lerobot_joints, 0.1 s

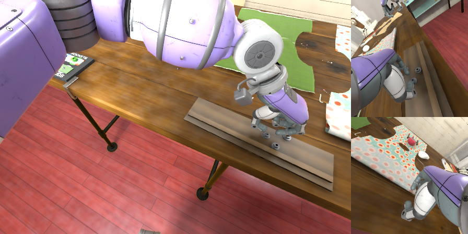R joints 145 128 -94 120 -104 73 -167, 297 -551 81, 0 -1 -100, 93 -36 0, 19, tips 17 23 106, 17 71 108, 6 43 74, -10 40 66. L joints 126 10 -102 96 104 -40 -18, 415 -170 18, -1 -4 -100, 13 99 -4, 9, tips 17 -30 106, 18 -64 108, 7 -43 74, -10 -40 66. Torso joints 337. Base. Head 11 55. Camera 182 14 356, 56 11 -82, 20 -98 0
{"right_j1.pos": 145.2, "right_j2.pos": 127.6, "right_j3.pos": -94.0, "right_j4.pos": 119.7, "right_j5.pos": -103.6, "right_j6.pos": 72.7, "right_j7.pos": -167.3, "right_grip.pos": 20, "right_thumb_x.pos": 16.6, "right_thumb_y.pos": 22.9, "right_thumb_z.pos": 106.3, "right_index_x.pos": 16.7, "right_index_y.pos": 71.1, "right_index_z.pos": 107.8, "right_middle_x.pos": 6.0, "right_middle_y.pos": 43.3, "right_middle_z.pos": 74.4, "right_ring_x.pos": -10.0, "right_ring_y.pos": 40.1, "right_ring_z.pos": 66.0, "left_j1.pos": 126.4, "left_j2.pos": 9.9, "left_j3.pos": -102.0, "left_j4.pos": 96.1, "left_j5.pos": 104.2, "left_j6.pos": -40.4, "left_j7.pos": -18.2, "left_grip.pos": 9, "left_thumb_x.pos": 17.4, "left_thumb_y.pos": -29.8, "left_thumb_z.pos": 106.1, "left_index_x.pos": 17.6, "left_index_y.pos": -64.0, "left_index_z.pos": 107.5, "left_middle_x.pos": 6.6, "left_middle_y.pos": -43.4, "left_middle_z.pos": 74.0, "left_ring_x.pos": -10.0, "left_ring_y.pos": -40.2, "left_ring_z.pos": 65.7, "t1.pos": 337.3, "forward.pos": 0.0, "left.pos": 0.0, "turn_left.pos": 0.0, "pan.pos": 11.4, "tilt.pos": 55.0}

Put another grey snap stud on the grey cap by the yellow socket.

{"right_j1.pos": 145.2, "right_j2.pos": 127.6, "right_j3.pos": -94.0, "right_j4.pos": 119.7, "right_j5.pos": -103.6, "right_j6.pos": 72.7, "right_j7.pos": -167.3, "right_grip.pos": 20, "right_thumb_x.pos": 16.5, "right_thumb_y.pos": 23.1, "right_thumb_z.pos": 107.0, "right_index_x.pos": 16.1, "right_index_y.pos": 71.0, "right_index_z.pos": 107.7, "right_middle_x.pos": 5.7, "right_middle_y.pos": 43.5, "right_middle_z.pos": 74.6, "right_ring_x.pos": -10.0, "right_ring_y.pos": 40.1, "right_ring_z.pos": 65.4, "left_j1.pos": 126.5, "left_j2.pos": 10.1, "left_j3.pos": -102.4, "left_j4.pos": 96.6, "left_j5.pos": 103.7, "left_j6.pos": -39.9, "left_j7.pos": -17.3, "left_grip.pos": 10, "left_thumb_x.pos": 18.1, "left_thumb_y.pos": -29.5, "left_thumb_z.pos": 106.6, "left_index_x.pos": 17.4, "left_index_y.pos": -63.4, "left_index_z.pos": 107.6, "left_middle_x.pos": 6.5, "left_middle_y.pos": -43.5, "left_middle_z.pos": 73.9, "left_ring_x.pos": -10.0, "left_ring_y.pos": -40.5, "left_ring_z.pos": 65.6, "t1.pos": 337.2, "forward.pos": 0.1, "left.pos": 0.2, "turn_left.pos": 0.0, "pan.pos": 11.4, "tilt.pos": 55.0}
